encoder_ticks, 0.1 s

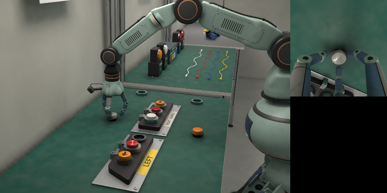R joints -4 57 65 -1 51 91, 622 47 830, -1 0 -100, 5 -100 0, 52, tips 0 -34 147, 29 17 146, -30 17 146. Torso joints 291. Base. Camera 160 1222 1368, 25 -91 -34, -96 -27 1
2001,2697,2787,2042,2633,3088,52,0,-34,147,29,17,146,-30,17,146,291,0,0,2048

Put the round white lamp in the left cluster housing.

2001,2697,2788,2042,2633,3088,30,0,-22,147,19,11,146,-20,11,146,291,0,0,2048
